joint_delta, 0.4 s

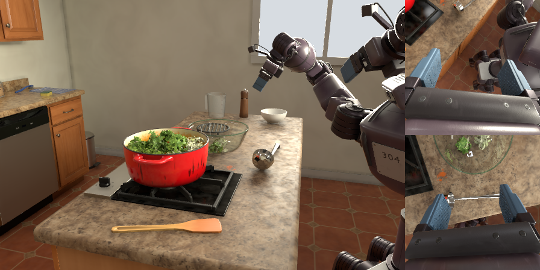R joints 112 146 -51 131 -79 104 59, 366 -527 1235, 24 -45 -86, -74 -66 14, 80. L joints 113 49 -20 108 -53 86 -1, 487 18 1344, -27 -76 -60, -96 28 8, 94. Torso joints 131. Camera 1195 527 1436, -45 -84 -30, -88 48 0

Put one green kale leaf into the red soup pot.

R409446401435416468772500 L500500500501500499501500
